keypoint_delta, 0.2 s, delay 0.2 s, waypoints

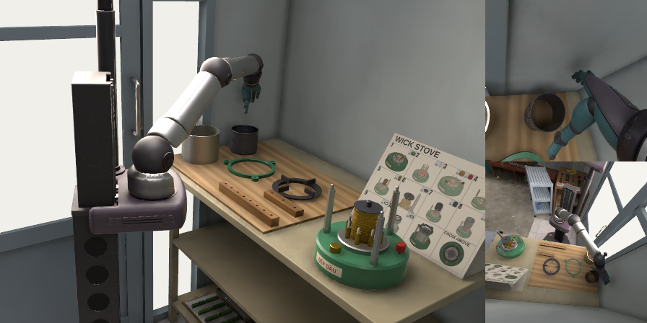R 49 586 2056, 0 100 0, 2 0 100, 96, tips 15 -35 108, 21 128 109, 4 128 110, -13 128 106, -30 122 87. Base. Camera 776, 2 37 93, 100 -6 0

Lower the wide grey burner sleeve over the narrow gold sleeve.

R499545499499501501500501501t500506506i500492507m500493506r500492507l502495506 B500499500
